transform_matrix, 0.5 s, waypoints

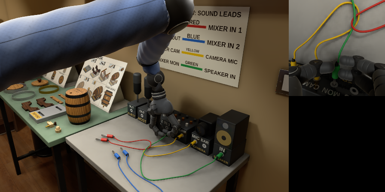R 849 -131 36, 5 -26 -96, -12 96 -26, 7, tips 0 -16 158, 15 13 160, -15 14 159. Camera 195 -773 595, 59 72 -37, 77 -63 0
matrix: -0.991 -0.123 0.052 0.849 -0.133 0.957 -0.259 -0.131 -0.018 -0.264 -0.964 0.036; gripper: 0.007; thumb: 0.000 -0.016 0.158; index: 0.015 0.013 0.160; middle: -0.015 0.014 0.159

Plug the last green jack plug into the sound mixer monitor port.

matrix: -0.986 -0.102 0.129 0.854 -0.132 0.958 -0.253 -0.130 -0.098 -0.267 -0.959 0.035; gripper: 0.000; thumb: 0.000 -0.007 0.154; index: 0.015 0.006 0.156; middle: -0.015 0.005 0.156
